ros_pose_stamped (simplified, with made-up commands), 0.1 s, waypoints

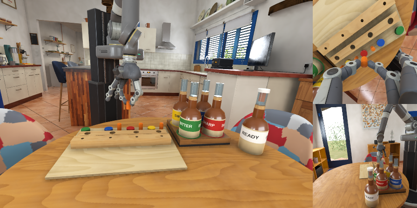R 418 -235 171, -3 -1 -100, -98 -17 3, 16, tips 0 -23 175, 30 100 174, 0 16 177, -30 100 174. Camera 936 -707 348, -58 77 -26, 79 61 5
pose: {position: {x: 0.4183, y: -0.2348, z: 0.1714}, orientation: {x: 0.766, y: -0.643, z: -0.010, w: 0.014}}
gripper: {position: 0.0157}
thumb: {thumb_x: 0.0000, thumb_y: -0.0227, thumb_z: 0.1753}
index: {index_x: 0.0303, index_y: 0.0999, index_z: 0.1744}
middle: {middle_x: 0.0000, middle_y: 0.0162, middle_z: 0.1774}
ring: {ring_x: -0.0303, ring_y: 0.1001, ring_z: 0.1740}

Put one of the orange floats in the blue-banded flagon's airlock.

pose: {position: {x: 0.4580, y: -0.2045, z: 0.2014}, orientation: {x: 0.771, y: -0.637, z: -0.008, w: 0.012}}
gripper: {position: 0.0013}
thumb: {thumb_x: 0.0000, thumb_y: -0.0170, thumb_z: 0.1732}
index: {index_x: 0.0303, index_y: 0.0977, index_z: 0.1754}
middle: {middle_x: 0.0000, middle_y: 0.0061, middle_z: 0.1737}
ring: {ring_x: -0.0303, ring_y: 0.0957, ring_z: 0.1759}
